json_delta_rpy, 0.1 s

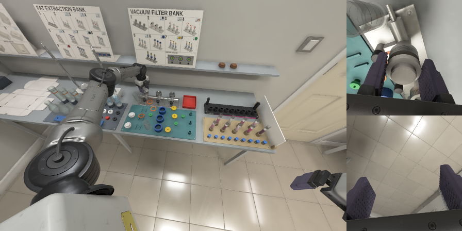R 464 -138 1199, 0 0 -100, 0 -100 0, 94. L 414 773 888, -1 0 -100, 96 29 -1, 47. Head 55 54. Camera 201 60 1514, 33 48 -81, 82 -57 0

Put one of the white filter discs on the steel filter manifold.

{"left": {"position": {"x": 0.5, "y": 0.0, "z": -3.2}, "grip": 0.48}}
